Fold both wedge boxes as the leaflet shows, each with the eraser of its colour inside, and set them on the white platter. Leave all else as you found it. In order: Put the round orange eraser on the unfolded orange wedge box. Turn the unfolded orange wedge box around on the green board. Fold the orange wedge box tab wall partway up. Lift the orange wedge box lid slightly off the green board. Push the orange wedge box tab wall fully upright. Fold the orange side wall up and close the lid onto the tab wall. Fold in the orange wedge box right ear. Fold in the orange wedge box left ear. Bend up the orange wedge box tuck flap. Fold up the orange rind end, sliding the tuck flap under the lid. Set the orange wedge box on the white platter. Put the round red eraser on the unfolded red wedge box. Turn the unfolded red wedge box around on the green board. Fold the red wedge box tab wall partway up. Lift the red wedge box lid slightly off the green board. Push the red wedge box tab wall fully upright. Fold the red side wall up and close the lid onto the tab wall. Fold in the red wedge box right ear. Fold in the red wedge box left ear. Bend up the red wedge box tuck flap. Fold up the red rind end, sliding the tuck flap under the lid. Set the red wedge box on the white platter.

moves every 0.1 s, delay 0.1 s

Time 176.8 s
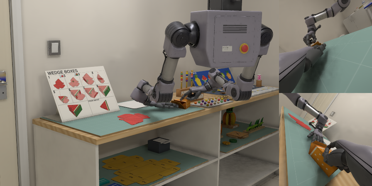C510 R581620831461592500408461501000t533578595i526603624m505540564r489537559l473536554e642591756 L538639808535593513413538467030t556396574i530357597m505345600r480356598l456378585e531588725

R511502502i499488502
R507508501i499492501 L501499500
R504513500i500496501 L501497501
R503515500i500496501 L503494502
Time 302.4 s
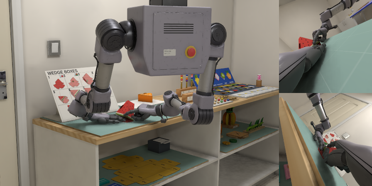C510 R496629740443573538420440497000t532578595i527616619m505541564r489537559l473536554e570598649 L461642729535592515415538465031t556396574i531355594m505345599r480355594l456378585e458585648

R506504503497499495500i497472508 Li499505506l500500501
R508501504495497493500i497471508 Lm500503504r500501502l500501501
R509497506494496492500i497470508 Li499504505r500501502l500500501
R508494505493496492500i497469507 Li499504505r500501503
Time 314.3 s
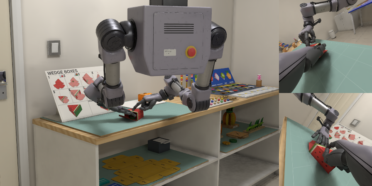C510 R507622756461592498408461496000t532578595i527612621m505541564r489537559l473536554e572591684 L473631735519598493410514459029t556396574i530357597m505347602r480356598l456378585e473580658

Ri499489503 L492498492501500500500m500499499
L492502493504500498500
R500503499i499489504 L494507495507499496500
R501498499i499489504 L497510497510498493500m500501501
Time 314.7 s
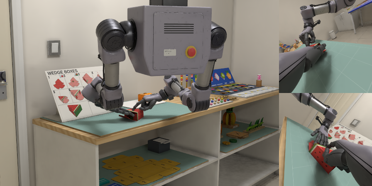C510 R507622756461592498408461496000t532578595i527612620m505541564r489537559l473536554e572591684 L471631733521598497410518460030t556396574i530357597m505346601r480356598l456378585e471582656

R501493499i499489504 L497511497511498493500
R501490499i499490503 L497510498510499494500
R502490497 L498507499507499496500
R504494492i500501500 L499503500503500498500
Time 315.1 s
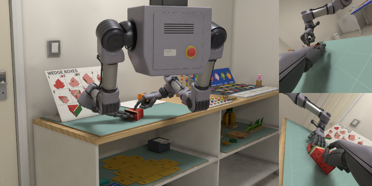C510 R508618755463593499407463496000t532578595i525601624m505541564r489537559l473536554e571591684 L470635732529595512413532461029t556396574i530357597m505347602r480356598l456378585e467587649

R507498487i501508498
R509501485i501509497
R507503487 L502502500501500499500
R504507492 L504507502502500496500
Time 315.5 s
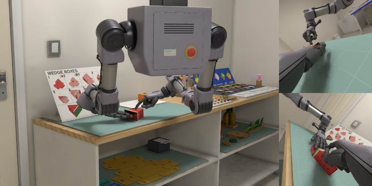C510 R511618750463593499407463496000t532578595i526608622m505541564r489537559l473536554e574592680 L470635732530595513413532462029t556396574i530357597m505347602r480356598l456378585e467587649

R501510498 L505510503502500494500
R500512500 L506509505502500495500
R499510501 L508507506502500496500
R500507499 L509504506
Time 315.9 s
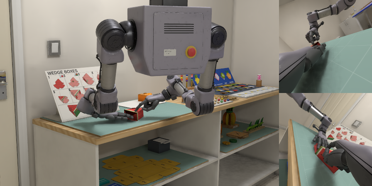C510 R511621749463593499407463496000t532578595i527612620m505541564r489537559l473536554e575593678 L472639734536592515416540463029t556396574i530357597m505347602r480356598l456378585e465586650

R499505498501500500500 L507502506
R496504496503501501500
R495505495504502501500
R494505493505503502500i500495502 L499501498
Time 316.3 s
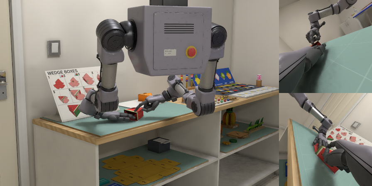C510 R510622749460592501408460496000t532578595i527614620m505541564r489537559l473536554e576594677 L475640736538591516416541464029t556396574i530357597m505347602r480356598l456378585e466584652

R493506492506503502500 L499502498500500499500
R493506492506503502500 L499502498
R494507493506503502500i499494503 L498502498500500499500
R496508494506503502500i499493503 L499502498r500501501
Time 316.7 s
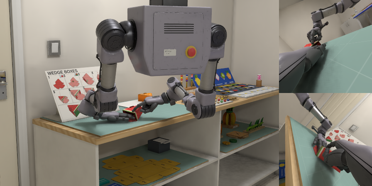C510 R507623747455589510411455496000t532578595i527615619m505541564r489537559l473536554e576596670 L474640736539591517417542464029t556396574i530357597m505347602r480354596l456378585e465585652

R497507495505502501500i499492504 L498501497
R498505496i499490504 L493500495r500502503
L489499493499500502500r500503503
Ri499488505 L486497492499500503500r500501501
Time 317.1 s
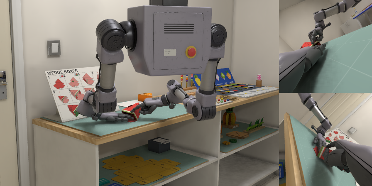C510 R506624745452587516412452496000t532578595i527616619m505541564r489537559l473536554e575597665 L471640734539591517417542464029t556396574i530357597m505347602r480356598l456378585e463585650

Ri499487505 L486497491499500503500
Ri499487505 L488499490499500502500r500499499
Ri498484505 L489501491499500502500
Ri498483505 L491503492
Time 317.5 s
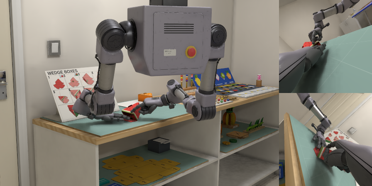C510 R506623745452586516412452496000t532578595i527615619m505541564r489537559l473536554e575597665 L466639730536592515416539463029t556396574i530357597m505347602r480356598l456378585e462587647

Ri498484505 L493505494499500501500
Ri498484505 L497509496
R502507498501501498500i498484505 L499509498
R499510496504503500500i498483505 L500506498i500502503
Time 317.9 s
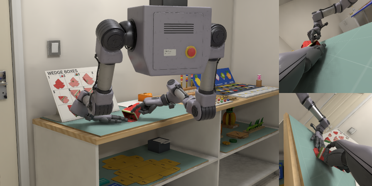C510 R506623745452586516412452496000t532578595i527613620m505541564r489537559l473536554e575597665 L464641728535592515415538463031t556396574i531355595m505345600r480354596l456378585e460587646

R496512493506504501500
R496513492507504500500i498482506 Li500503504m500503503
R497514492507504499500i498481506 Li500502503m500503504r500502503
R498513494507505497500i498480506 Lr500503503
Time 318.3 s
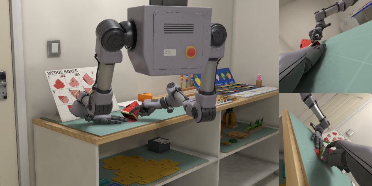C510 R503625743449582525414448495000t532578595i527614620m505541564r489537559l473536554e575598660 L464642728536592515416539463031t556396574i531355595m505345599r480354595l456378585e460587646

R499512495507505496500
R501512496507505496500i498478507 Li500503504m500504505r500502503
R502512497507505496500i498477507 Li499504504r500504504
R503513498506504496500i498476507
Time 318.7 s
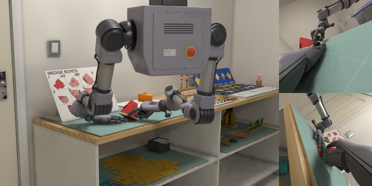C510 R502627741451579536414449496000t532578595i527616619m505541564r489537559l473536554e572598652 L464642728536592515416539463031t556396574i531355595m505344599r480353596l456378585e460587646

R503512498505503496500i497475507 Lm500506506r500502503
R505510500503503496500i497474508 L501504499i499505504m500506506r500504504
Ri497473508 Li499505505m500505506
Ri497472507 Lm500506507
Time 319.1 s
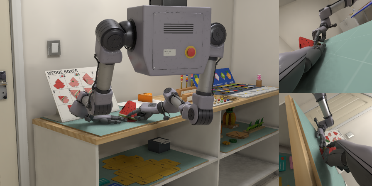C510 R501629740453577542413450495000t532578595i527616619m505541564r489537559l473536554e569598647 L463642728536592516416539463030t556396574i530357596m505345600r480355597l456378585e460587646

Ri497471508 Li499504504
R506508502i497470508 Li499505505
R505510501i497470507
R505511501i497469507 Lr500502501
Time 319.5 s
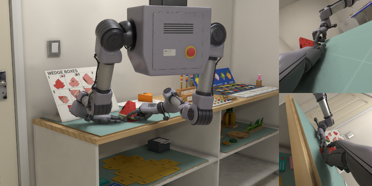C510 R501629740453577543413450495000t532578595i527615619m505541564r489537559l473536554e569598647 L463641728536592516416540464029t556396574i530359598m505346602r480356599l456378585e460587646

R505511501i497468507 Lr500502501
R506511501 Lm500505505r500502501
Ri497469507 Lr500502500
Ri497469507 Li500503504r500501499
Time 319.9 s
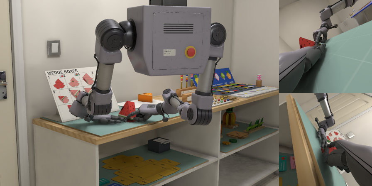C510 R500630739453577543413450495000t532578595i527612620m505541564r489537559l473536554e568598646 L463641728536592516416540464028t556396574i530359598m505347602r480356598l456378585e460587646

Lr500500498
Ri497469507 Lr500502500
Li500503504
Li500502503r500502500
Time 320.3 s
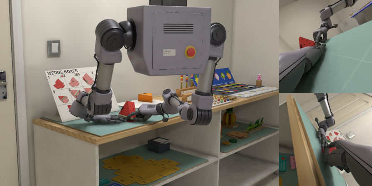C510 R500630739453577543413450495000t532578595i527612620m505541564r489537559l473536554e568598646 L463642728536592516416539463029t556396574i530358598m505346601r480356596l456378585e459587646

Lm500506507r500501500
Li500502502r500501501
Li500502502m500507507r500501502
Lm500507508r500501503
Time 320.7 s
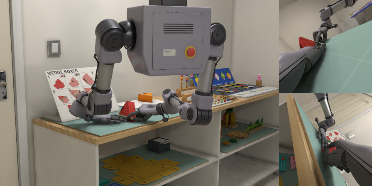C510 R500630739453577543413450495000t532578595i527612620m505541564r489537559l473536554e568598646 L463642728536592515416539463030t556396574i530357597m505345601r480356595l456378585e459587646

Li500502503
Lm500508508r500501503
Li500502502m500507507
R509505505499500497500 Lm500507507r500502503
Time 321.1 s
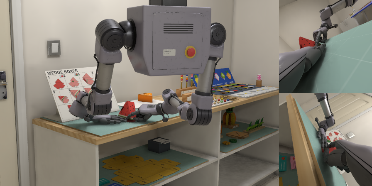C510 R499630739453577543413450495000t532578595i527611621m505541564r489537559l473536554e568598646 L463642728536592516416539463030t556396574i530357598m505346601r480355596l456378585e459587646

R511501507497499498500 Lm500508508r500502503
R510495508495499499500i498475503
R506495504493497500500i499486501 Lr500502503
R503494503492496500500i499493500 Lr500501502
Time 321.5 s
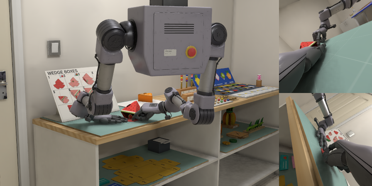C510 R503629742453580538413451496000t532577595i524585627m505541564r489537559l473536554e570598650 L464641729537592516416540464028t556396574i530358599m505347602r480356598l456378585e459587646

R503493504492496500500i500498500 Li500500499
R501487503493496501500i501512499 Li500500499m500507508r500501501
R497477499494497501500i502517497 Li500500499
R495471498494497499500i502518496 L500503498i500500498m500507507
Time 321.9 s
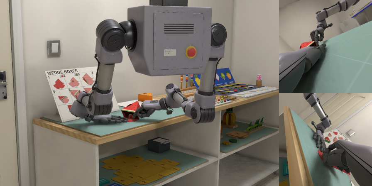C510 R503623742451583525414450496000t533578595i525593626m505541564r489537559l473536554e572598657 L464641729537592516416540463029t556396574i530358599m505347602r480355598l456378585e459587646

R498479502494497497500i501513497 L500498498499500502500i500499497m500507507r500501501
R503485510492496496500i501511497 L501493499i500498496
R507486517489495494500 L501489500i500497494
R509484522488494492500 L500484500499500503500i500497496r500500499
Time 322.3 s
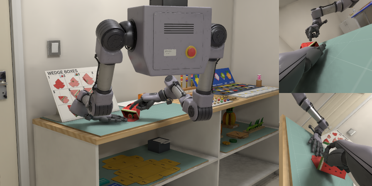C510 R503616744454587515412454496000t532578595i526608622m505541564r489537559l473536554e571597663 L464639728536592516416539463026t556396574i530359600m505351607r480356598l456378585e460587645

R509486522489494492500 L496478499497500506500i500497496m500502502r500499499
R507491519491496494500 L494476497496500509500i500500501m500495495r500499499
R505499518495498496500 L494477496496500509500m500494493
R503504515 L496483497497500507500m500494494
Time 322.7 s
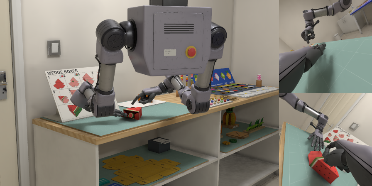C510 R507611752462593499407462496000t532578595i526610622m505541564r489537559l473536554e571592680 L462630727527596512412530462028t556396574i530355596m505351607r480355597l456378585e462588644

R501504509 L497491499498500504500m500497497
R500501503500500500500 L499498499
hold
hold
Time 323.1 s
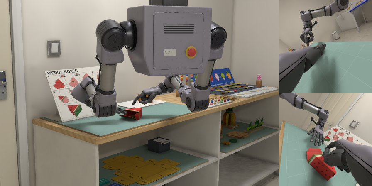C510 R507612755463593498407463496000t532578595i526610622m505541564r489537559l473536554e571590685 L461627726522597510411524461029t556396574i530357597m505347602r480355597l456378585e464588645

hold
hold
L501500501
hold
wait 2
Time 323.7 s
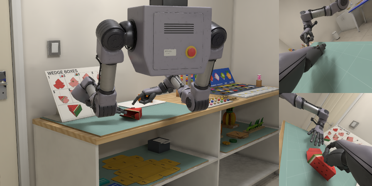C510 R507612755463593498407463496000t532578595i526610622m505541564r489537559l473536554e571590685 L461627727522597510411524461029t556396574i530357597m505347602r480355597l456378585e464588645

hold
R500500499 B500499501
L499500500500501500500 B500497502
R499500498500501500500 L498500500 B500495504
L498500501500501500500 B500493505
R499501498500501500500 L497501500500501500500 B500492507
R499500498500502500500 L497501500500502500500 B500490508
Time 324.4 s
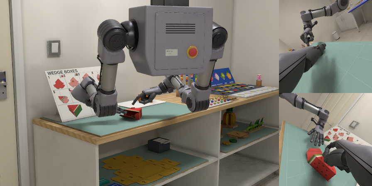C510 R507612755463593498407463496000t532578595i526610622m505541564r489537559l473536554e571591685 L461627727522597510411524461029t556396574i530357597m505347602r480355597l456378585e465588645

R498500497 L497500500 B500489509
R498500496500502500500 L496500500500502500500 B501487510
R498500496500502500500 L496500500500502500500 B501487511
R498500496500502500500 L496500501500503500500 B500486512
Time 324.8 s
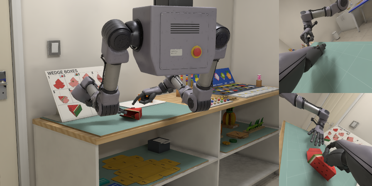C510 R507613755463593498407463496000t532578595i526610622m505541564r489537559l473536554e573591686 L461627727522597510411524461029t556396574i530357597m505347602r480355597l456378585e467587646

R497500496500503500500 L496500500500503500500 B500485513
R498500496500503500500 L496500500500502500500 B500484513
R498500496500503500500 L495500500499502500500 B501483513
R498500496500503500500 L494500501500503500500 B501483514
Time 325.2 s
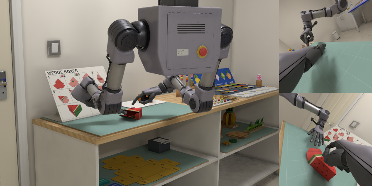C510 R507613755463593498407463496000t532578595i526610622m505541564r489537559l473536554e575592687 L461627726522597510411524461029t556396574i530357597m505347602r480355597l456378585e470586648

R497500496 L494500501500503500500 B500483514
R497500496500502500500 L495500500500503500500 B500483513
R498501495500503500500 L495500499500503500500 B500484513
R498500495500503500500 L495500500 B501484514
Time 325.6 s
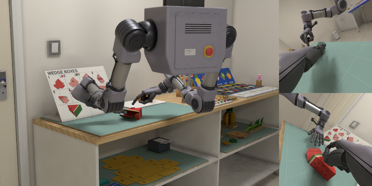C510 R507613755463593498407463496000t532578595i526610622m505541564r489537559l473536554e578593688 L461627727522597510411524461029t556396574i530357597m505347602r480355597l456378585e472584650

R497500496500503500500 L495500501500502500500 B500484513
R497500496 L495500501500503500500 B500485512
R499500497500502500500 L497500500 B500486511
R498500497500502500500 L497500500500502501500 B501488510
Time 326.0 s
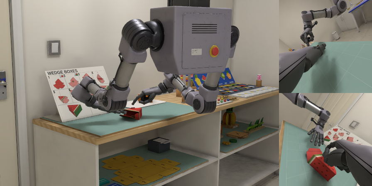C510 R507613755463593498407463496000t532578595i526610622m505541564r489537559l473536554e580594689 L461627727523597510411525461029t556396574i530357597m505347602r480355597l456378585e475583652

R497500497500502500500 L496500500500502501500 B500489509
R498500497 L496500500500502500500 B500490508
R499500497500501500500 L498500500 B500491507
L498500500 B500493506
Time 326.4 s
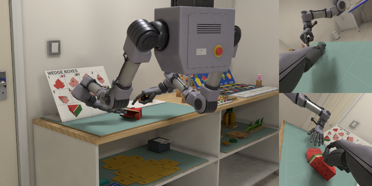C510 R507613755463593498407463496000t532578595i526610622m505541564r489537559l473536554e582594690 L461627727522597510411524461029t556396574i530357597m505347602r480355597l456378585e477581654

R499500499500501500500 L498500500500501500500 B500495504
L498500500 B500497503
L499500500
hold
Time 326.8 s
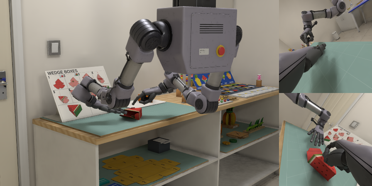C510 R507613755463593498407463496000t532578595i526610622m505541564r489537559l473536554e582595690 L461627727522597510411525461029t556396574i530357597m505347602r480355597l456378585e478581655

hold
hold
R500500500
hold
hold
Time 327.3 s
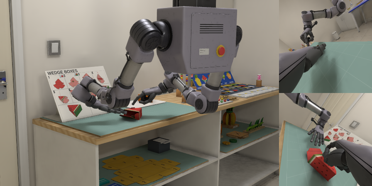C510 R507613755463593498407463495000t532578595i526610622m505541564r489537559l473536554e582595690 L461627727522597510411524461029t556396574i530357597m505347602r480355597l456378585e478581654

R500503504500497500500 L505499500498498500500
R500507508500494500500 L510498501495495501500
R500511513500491500500 L517497502492492502500
R500513515500489501500 L522497503490490502500
R500511513500491501500 L521499504491491501500
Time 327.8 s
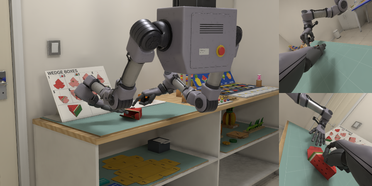C510 R507616759464593495408463486000t532578595i526610622m505541564r489537559l473536554e583592699 L466626727520598503415519452029t556396574i530357597m505347602r480355597l456378585e485583654

R500510509500494501500 L517501506493494501500
R499509504500497500500 L513505509496497501500
R499510501 L511507511
R500510500 L509508511
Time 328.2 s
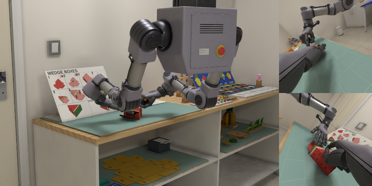C510 R507620762463593491410462479000t532578595i526610622m505541564r489537559l473536554e583591704 L472627729519598497419514444029t556396574i530357597m505347602r480355597l456378585e490583657

R500509500500500500500 L508506510
R500508499 L508506510
Ri500496502 L506505508
Ri499494502 L500500501i500503502
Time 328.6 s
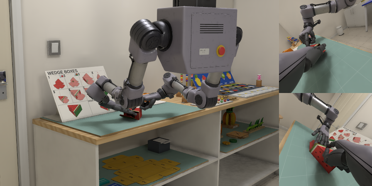C510 R507622762462592491410461479000t532578595i527614619m505541564r489537559l473536554e584591704 L476630734519598496419514444029t556396574i530357597m505347602r480355597l456378585e492581661

L494494492
Ri499493503 L490491487501500500500i500499498
Ri499493503 L488491486502500500500
L484492484506499500500i500498498
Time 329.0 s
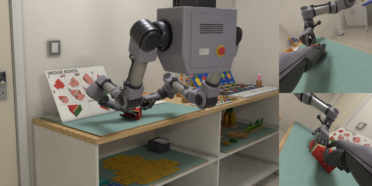C510 R506622762462592491411461479000t532578595i527614619m505541564r489537559l473536554e584591704 L474628732519598497419514444028t556396574i530359599m505347602r480355597l456378585e491582659

Ri499491503 L479493481509499501500
L478499479511499498500
Ri499490504 L481507481512499494500
R500507499 L486518484510499491500
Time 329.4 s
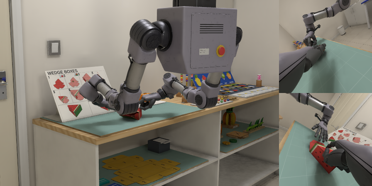C510 R506622762462592491411461479000t532578595i527614620m505541564r489537559l473536554e584591704 L467626725519598509419521445029t556396574i530357597m505347602r480355597l456378585e486587648

R501509499 L490526487508500490500
Ri499489504 L496529494505500493500
R500508498i499488505 L501528501502500497500
Ri499486505 L508518508
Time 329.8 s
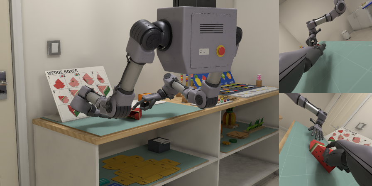C510 R506623762461592491411460479000t532578595i527615619m505541564r489537559l473536554e584591704 L463635721530593521423537448029t556396574i530357597m505347602r480355597l456378585e479588640

L512508513
Ri498485505 L511502512
Ri498484505 L509500510
Ri498483505 L506498507
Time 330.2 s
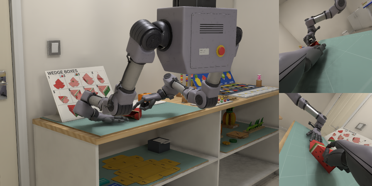C510 R506623762461591491411459479000t532578595i527614620m505541564r489537559l473536554e584591704 L467640725531593521423537448029t556396574i530357597m505347602r480355597l456378585e481587645

L505496506
Ri498483506 L504494504
L504493504
Ri498482506 L504493503m500499499
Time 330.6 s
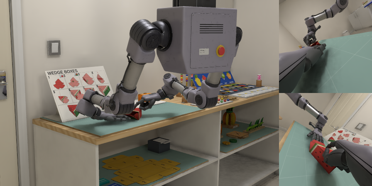C510 R506623762460591491411459479000t532578595i527613620m505541564r489537559l473536554e584591704 L469638728531593521423537448029t556396574i530357597m505347603r480355598l456378585e483586647

Ri498481506 L503493502
L503493502m500499498
Ri498480506 L503494502
L502496501m500498497
